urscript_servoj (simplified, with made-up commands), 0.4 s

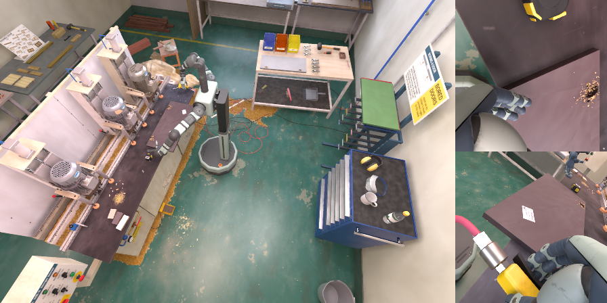R joints 119 41 -8 78 -27 -63 -96, 416 -370 118, -26 2 -96, 8 100 0, 27, tips 15 21 104, 18 62 105, 3 58 105, -10 57 101. L joints 125 69 -8 80 -26 -49 75, 444 423 124, 49 -87 -5, 3 -4 100, 81, tips 13 11 103, 18 -89 104, 3 -90 106, -10 -90 102. Torso joints 822. Base. Camera -461 1303 1803, 12 -48 -87, -98 -21 -2
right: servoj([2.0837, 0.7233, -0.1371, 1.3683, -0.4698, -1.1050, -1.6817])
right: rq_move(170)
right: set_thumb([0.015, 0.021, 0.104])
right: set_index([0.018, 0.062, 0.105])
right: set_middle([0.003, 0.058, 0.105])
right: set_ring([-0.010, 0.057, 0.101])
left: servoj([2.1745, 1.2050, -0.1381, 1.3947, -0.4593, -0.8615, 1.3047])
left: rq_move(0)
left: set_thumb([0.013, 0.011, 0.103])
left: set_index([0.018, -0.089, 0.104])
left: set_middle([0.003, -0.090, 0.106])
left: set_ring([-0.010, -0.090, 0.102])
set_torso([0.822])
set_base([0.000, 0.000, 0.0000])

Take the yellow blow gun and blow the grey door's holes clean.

right: servoj([1.9273, 0.7509, -0.0294, 1.2080, -0.4880, -1.1169, -1.6931])
right: rq_move(217)
right: set_thumb([0.015, 0.060, 0.083])
right: set_index([0.018, 0.041, 0.099])
right: set_middle([0.004, 0.048, 0.101])
right: set_ring([-0.010, 0.053, 0.101])
left: servoj([2.1721, 1.2047, -0.1355, 1.3935, -0.4589, -0.8620, 1.3053])
left: set_thumb([0.012, 0.010, 0.104])
left: set_index([0.018, -0.089, 0.105])
left: set_middle([0.004, -0.090, 0.106])
left: set_ring([-0.010, -0.090, 0.103])
set_base([0.000, 0.000, 0.0001])
